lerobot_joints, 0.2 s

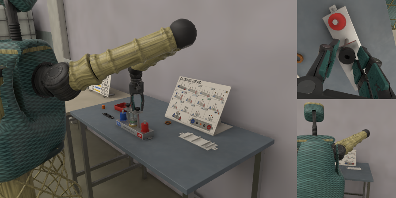R joints 129 57 39 130 -83 -65 -142, 555 -273 166, -1 0 -100, -41 91 0, 39. Torso joints 729. Base. Camera -678 -1042 668, 83 47 -30, 48 -88 -4
{"j1.pos": 129.4, "j2.pos": 56.5, "j3.pos": 39.3, "j4.pos": 130.1, "j5.pos": -83.5, "j6.pos": -65.2, "j7.pos": -141.8, "grip.pos": 34, "t1.pos": 728.9, "forward.pos": 0.0, "left.pos": 0.0, "turn_left.pos": 0.0}

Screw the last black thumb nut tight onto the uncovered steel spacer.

{"j1.pos": 129.3, "j2.pos": 56.5, "j3.pos": 39.3, "j4.pos": 130.2, "j5.pos": -83.5, "j6.pos": -65.1, "j7.pos": -141.7, "grip.pos": 21, "t1.pos": 728.9, "forward.pos": 0.0, "left.pos": 0.0, "turn_left.pos": 0.0}
